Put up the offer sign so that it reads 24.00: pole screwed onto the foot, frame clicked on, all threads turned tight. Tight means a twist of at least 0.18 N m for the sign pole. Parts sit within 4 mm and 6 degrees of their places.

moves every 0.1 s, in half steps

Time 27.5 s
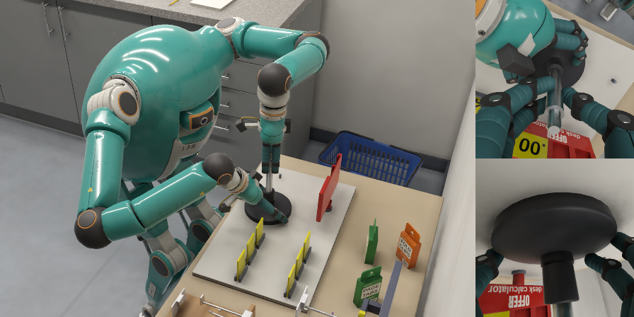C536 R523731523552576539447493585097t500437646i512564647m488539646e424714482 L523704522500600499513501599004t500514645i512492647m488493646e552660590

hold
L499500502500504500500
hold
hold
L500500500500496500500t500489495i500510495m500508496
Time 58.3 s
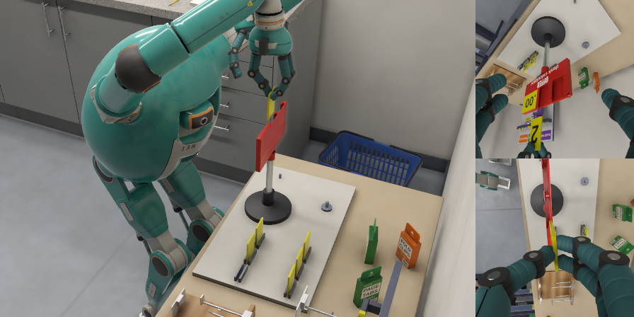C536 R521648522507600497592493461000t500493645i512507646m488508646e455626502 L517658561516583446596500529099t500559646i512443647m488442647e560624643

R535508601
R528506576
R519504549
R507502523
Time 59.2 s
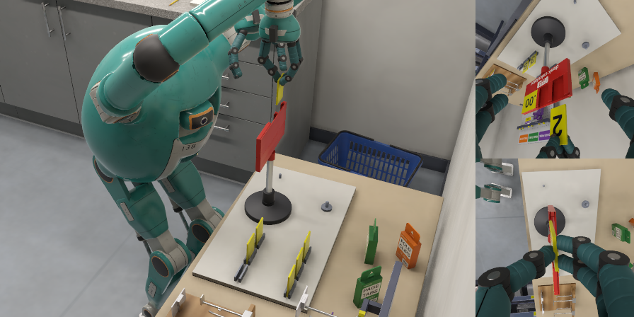C536 R527649537507600497592493461000t500493645i512507646m488508646e463624509 L518658561516583446596500529099t500559646i512443647m488442647e560624643

R500506500498502499500
R503510499499506497500
R504514497499506497500
R504512497498504499500e494498499
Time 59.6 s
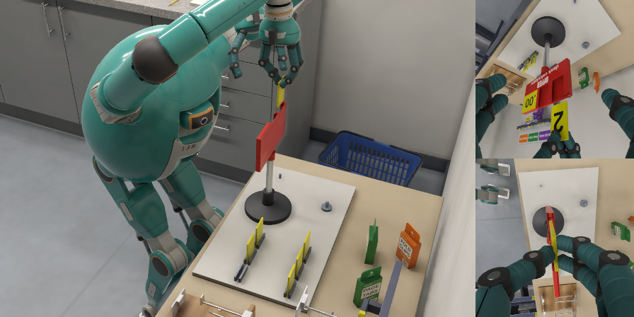C536 R527651537508600496591491459000t500493645i512507646m488508646e462625508 L518658561516583446596500529099t500559646i512443647m488442647e560624643

R503508499500504500500
hold
hold
hold
R500502500
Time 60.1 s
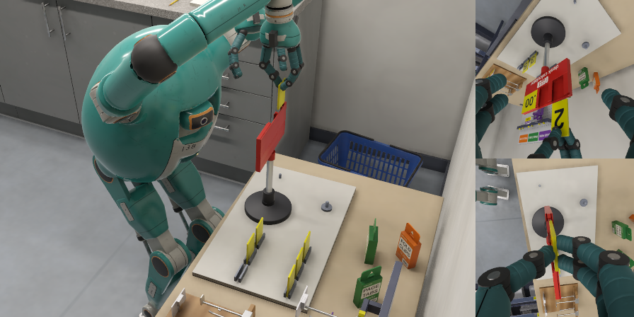C536 R527652537508600496590491457000t500493645i512507646m488508646e462624508 L518658560516583446596500529099t500559646i512443647m488442647e560624643

R497504501
R497506501
R500508500
R502514501
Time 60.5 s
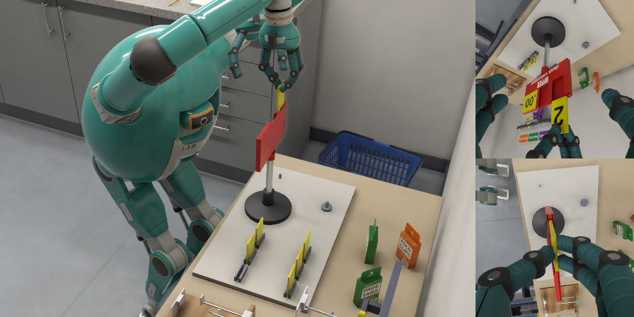C536 R527653537508600496590491457000t500493645i512507646m488508646e462625507 L517658561516583446596500529099t500559646i512443647m488442647e560624643

R500524500
R500534500
R500540500
R500540500
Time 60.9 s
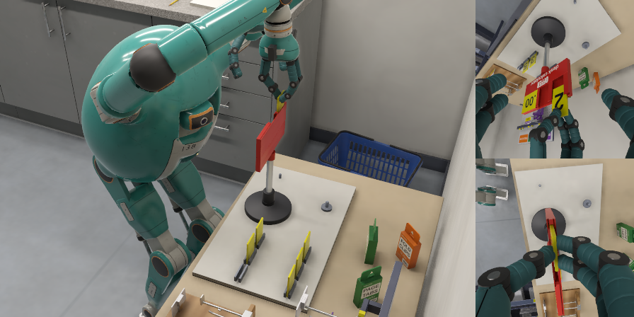C536 R527661537508600496590491457000t500493645i512507646m488508646e461627505 L517658560516583446596500529099t500559646i512443647m488442647e560624643

R500532500
R500520500
R500510500
R500504500
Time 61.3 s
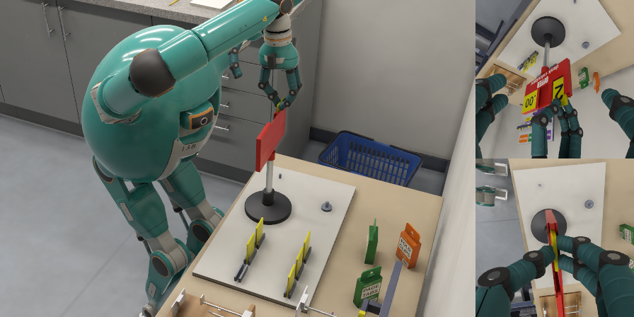C536 R527665537508600496590491457000t500493645i512507646m488508646e461629503 L518658560516583446596500529099t500559646i512443647m488442647e560624643

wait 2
R500500500t500520488i500482491m500482491
R500502500t500507497i500494498m500494498
Rt500499500i500501500m500501500
Rt500498500i500502500m500502500
Rt500497500i500503500m500503500
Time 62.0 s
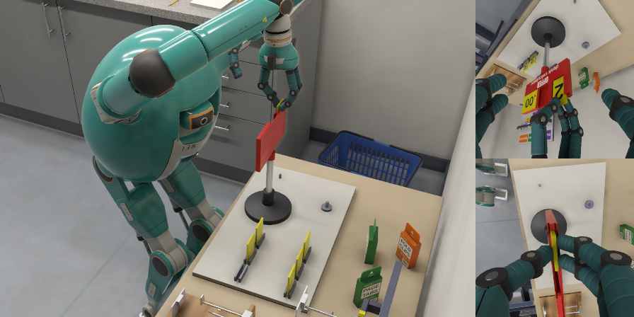C536 R527666537508600496590491457002t500490645i512509647m488510647e461629503 L517658561516583446596500529099t500559646i512443647m488442647e560624643

R500498500t500497500i500504500m500504500
R500488500t500488500i500512500m500512500
R501472498m500510500
R506462483e500484513
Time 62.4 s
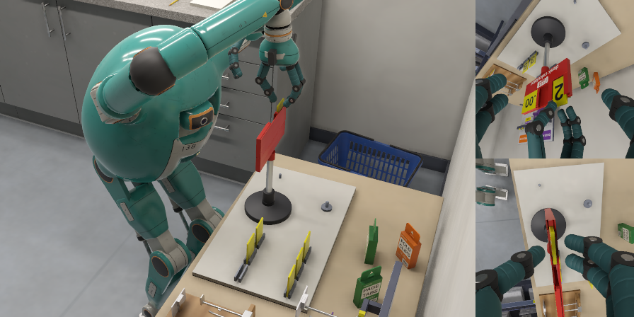C536 R527662536508600496590491457023t500480645i512519647m488520647e461629504 L518658560516583446596500529099t500559646i512443647m488442647e560624643

R513462464
R520488441
R526520424
R524554418499500502500
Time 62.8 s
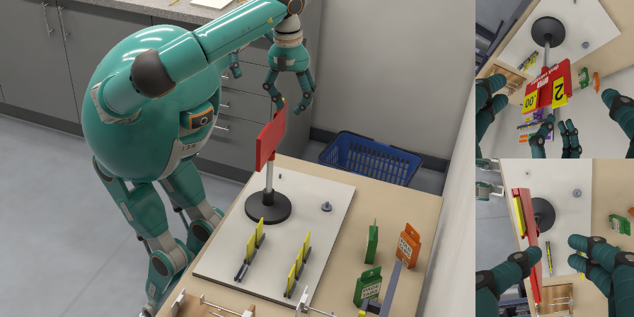C536 R532661523508600496590491457026t500478645i512522647m488521647e462630503 L518658561516583446596500529099t500559646i512443647m488442647e560624643

R520578423t500499500
R515592427500498500500e491544463
R514596429500496500500e494544466
R514596429e495546469
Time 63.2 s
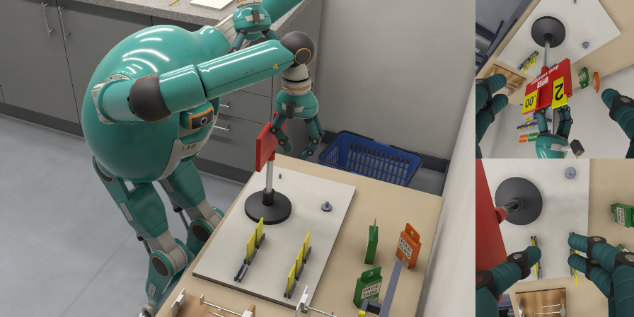C536 R536681507507600497591492459027t500477645i512522647m488521647e461639495 L517658561516582446596500529099t500559646i512443647m488442647e560624643

R514596429499498502500e500546473
R514596429e502546477
R516596430500498500500
R514592434500498500500
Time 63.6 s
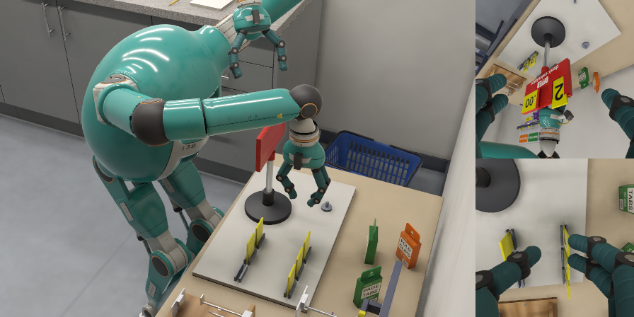C536 R539702492506600497591493460027t500477645i512522647m488521647e461650490 L517658561516583446596500529099t500559646i512443647m488442647e560624644

R512584439500498500500
R509564453500498500500
R506540470
R502518486
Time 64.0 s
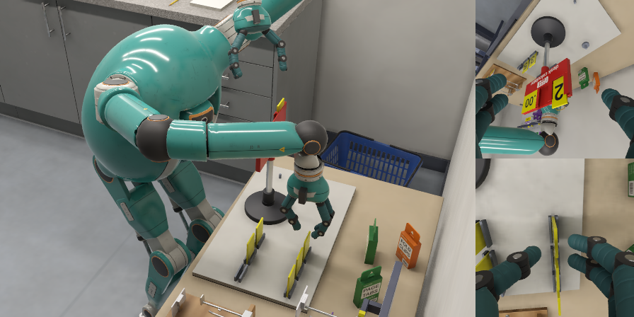C536 R541714483506600498592494461027t500477645i512522647m488521647e463658488 L518658560516583446596500529099t500559646i512443647m488442647e560624644

hold
hold
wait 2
R502506501t500503500i500495500m500496500
R502512501t500504500m500495500
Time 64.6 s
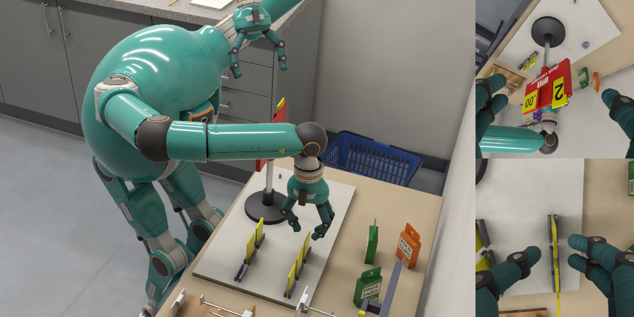C536 R541714483506600497592493461026t500478645i512521647m488521647e463659488 L517658561516583446596500529099t500559646i512443647m488442647e560624644

R502516501t500504500i500494500m500495500
R502516501t500504501i500494500m500495500
R502516501t500504501i500494500m500495500
R502516501t500505500i500494500m500495500e501498503
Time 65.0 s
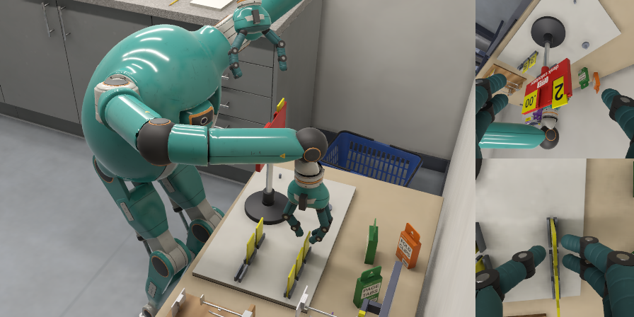C536 R542717483506600497592493461016t500482646i512515647m488515647e464660487 L518658560516583446596500529099t500559646i512443647m488442647e560624644

R500512500t500506500i500494500m500495500e502498501
R499508502t500506500i500494500m500495500
Rt500505500i500494500m500495500
Rt500506500m500495500
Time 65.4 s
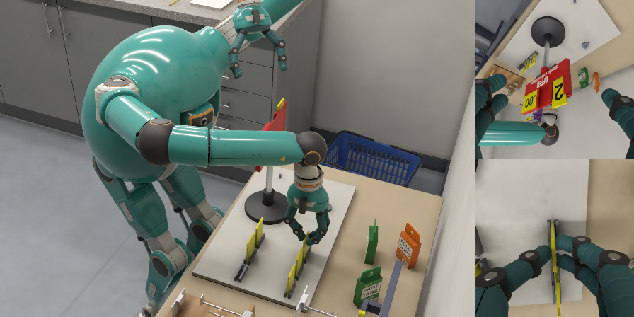C536 R542720483506600497592493461002t500489646i512508647m488509647e464660487 L518658560516583446596500529099t500559646i512443647m488442647e560625643

Rt500506498i500495498m500496499
Rt500516491i500487493m500488494
R501500498t500526484i500478488m500480489
R500490500t500528481i500476486m500478487
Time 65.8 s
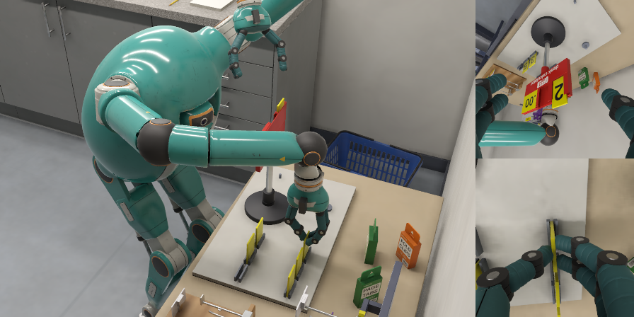C536 R542720483506600497592493460000t500492645i512506647m488507646e464660488 L518658560516583446596500529099t500559646i512443647m488442647e560625643

R499476502t500528482m500478488
R496450509i500476486
R493426519t500527483
R486408533
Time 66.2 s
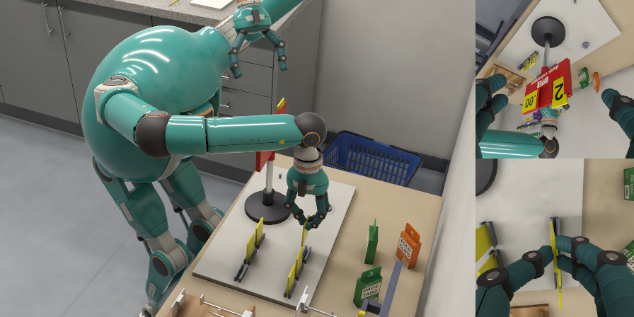C536 R541707486506600497592493461000t500492645i512506647m488507646e463656488 L518658560516583446596500529099t500559646i512443647m488442647e560625643

R481400544e485448513
R478396549e489444517
R477396551e490446520
R477400551
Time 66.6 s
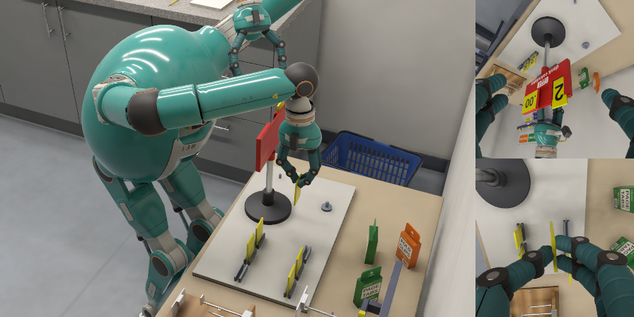C536 R536688495506600497592493461000t500492645i512506647m488507646e460645492 L517658561516583446596500529099t500559646i512443647m488442647e560624643

R479394552
R479396552
R479396552
R476400555e500450536
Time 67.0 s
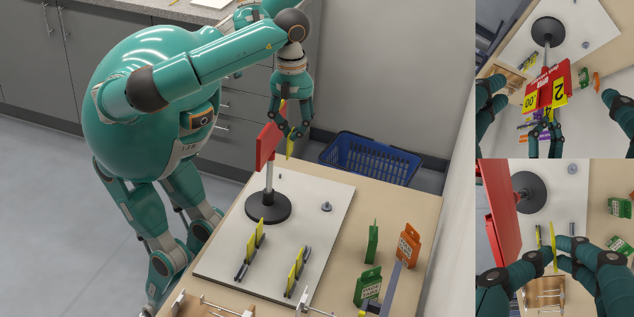C536 R531662508506600497592493461000t500492645i512506647m488507646e459635497 L518658560516583446596500529099t500559646i512443647m488442647e560624643

R475408557e500452538
R473428565e497462530
R471456568e490472520
R475480557
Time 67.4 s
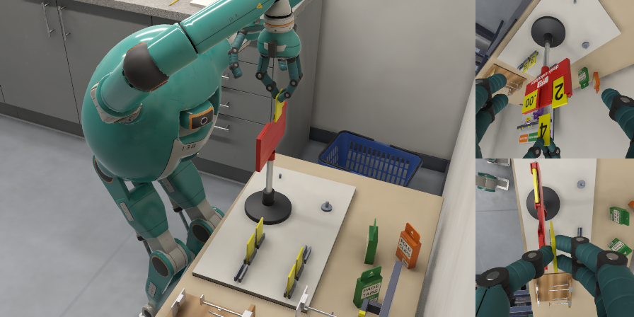C536 R524649522506600497592493461000t500492645i512506647m488507646e458626504 L517658561516583446596500529099t500559646i512443647m488442647e560624644

R483496540
R492500521
hold
R500502500
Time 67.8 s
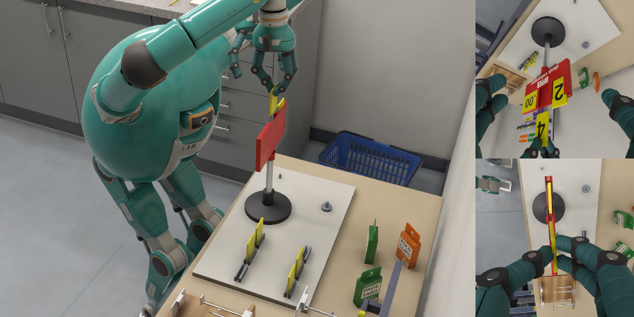C536 R523649526506600497592493461000t500492645i512506647m488507646e457625504 L518658560516583446596500529099t500559646i512443647m488442647e560624643

hold
hold
R500502500
R500504500
R502510501
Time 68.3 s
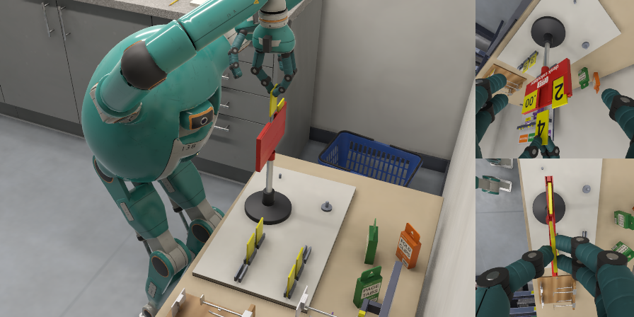C536 R522650526506600497592494461000t500492645i512506647m488507646e457626504 L518658561516583446596500529099t500559646i512443647m488442647e560624643

R502514501501502498500
R502516501
R500516500500502500500
R500522500
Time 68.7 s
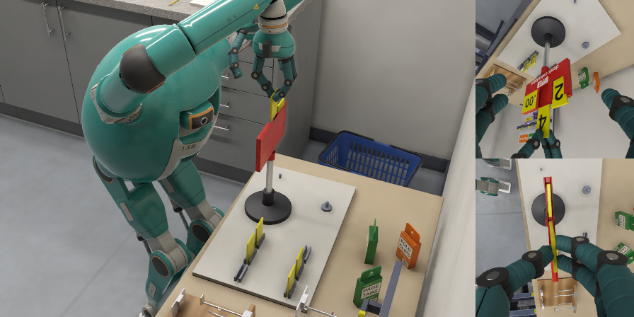C536 R523653526506600497591493460000t500492645i512506647m488507646e457627503 L517658560516583446596500529099t500559646i512443647m488442647e560624643

R500528500
R500536500
R500540500
R500538500
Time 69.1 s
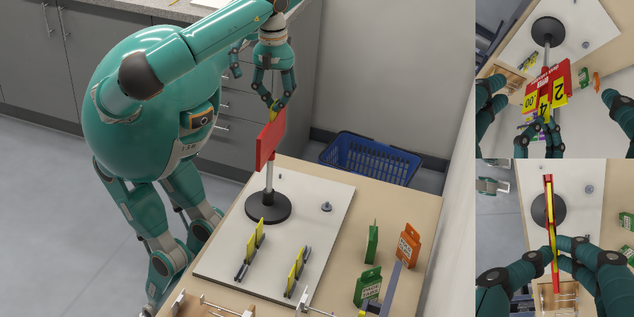C536 R523659526506600497591493460000t500492645i512506647m488507646e456630500 L518658561516583446596500529099t500559646i512443647m488442647e560624643

R500532500e493506492
R500520500
R499510502
hold
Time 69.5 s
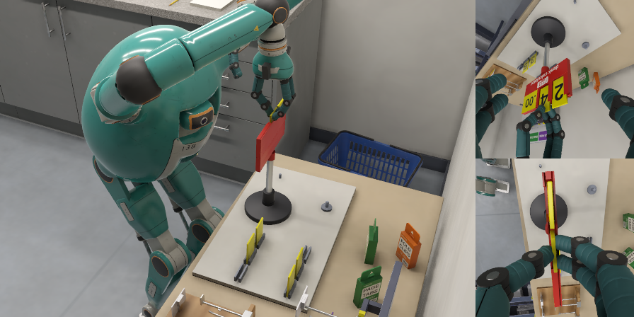C536 R523665526506600497591493460000t500492645i512506647m488507646e455631498 L518658561516583446596500529099t500559646i512443647m488442647e560624643

hold
hold
R500502500t500514493i500487494m500489495 L502500505
Rt500499500i500499500m500499500 L504500511
Rt500499500i500501500m500501500 L507500519
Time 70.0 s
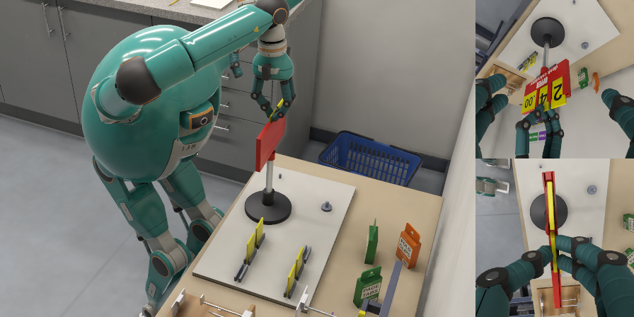C536 R523666526506600497591493460000t500491645i512507647m488507646e455631498 L518658562517582446596500529099t500559646i512443647m488442647e561625645

Rt500498500i500503500m500503500 L508500526
Rt500497500i500504500m500504500 L510500529
R500500500t500492500i500510500m500508500 L510500529
R500486500t500484500i500517500m500516500 L511500532
